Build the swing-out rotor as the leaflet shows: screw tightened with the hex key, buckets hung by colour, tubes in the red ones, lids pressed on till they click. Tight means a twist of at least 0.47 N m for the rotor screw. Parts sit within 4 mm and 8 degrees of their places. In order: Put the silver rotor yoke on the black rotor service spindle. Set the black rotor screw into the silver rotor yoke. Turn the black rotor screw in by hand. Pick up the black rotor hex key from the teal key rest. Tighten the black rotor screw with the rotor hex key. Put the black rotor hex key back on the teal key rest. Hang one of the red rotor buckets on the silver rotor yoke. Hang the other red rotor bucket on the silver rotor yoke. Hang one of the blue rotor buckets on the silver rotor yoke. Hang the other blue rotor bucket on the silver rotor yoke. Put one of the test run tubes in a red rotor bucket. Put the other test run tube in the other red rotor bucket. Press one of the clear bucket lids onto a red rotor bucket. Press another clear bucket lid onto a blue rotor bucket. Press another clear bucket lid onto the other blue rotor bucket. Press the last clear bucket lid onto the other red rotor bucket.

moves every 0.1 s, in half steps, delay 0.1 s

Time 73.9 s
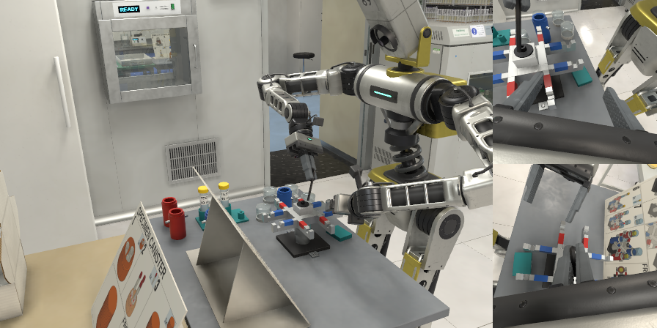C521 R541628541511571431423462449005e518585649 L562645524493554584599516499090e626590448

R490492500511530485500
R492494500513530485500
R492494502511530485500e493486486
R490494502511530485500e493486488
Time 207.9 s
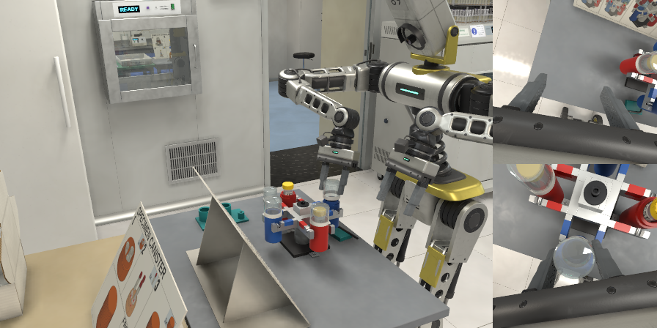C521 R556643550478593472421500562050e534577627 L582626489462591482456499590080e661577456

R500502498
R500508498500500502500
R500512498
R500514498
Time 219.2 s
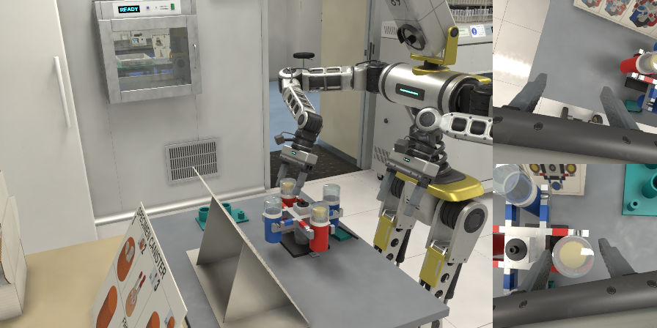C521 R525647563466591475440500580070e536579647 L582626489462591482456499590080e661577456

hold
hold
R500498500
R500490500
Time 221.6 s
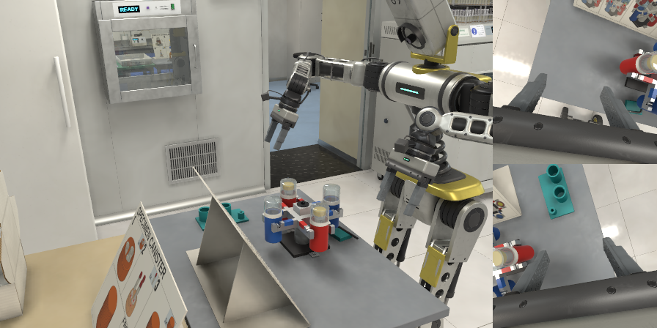C521 R516625609459590487471500596080e557572686 L582625489462591482456499590080e661576456

hold
hold
hold
hold
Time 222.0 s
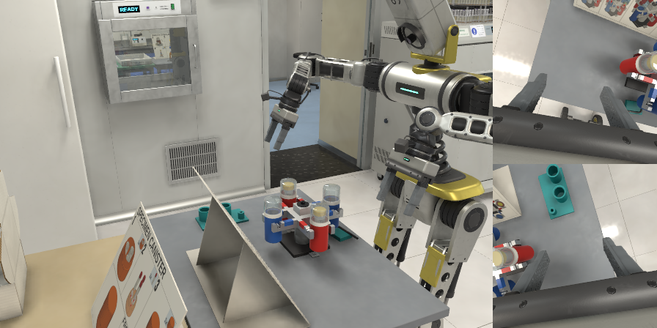C521 R516625609459590487471500596080e557572686 L582625489462591482456499590080e661576456

hold
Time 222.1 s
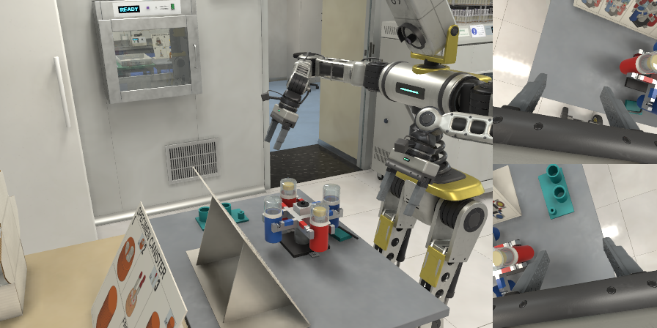C521 R516625609459590487471500596080e557572686 L582625489462591482456499590080e661576456

hold
hold
hold
hold
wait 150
done
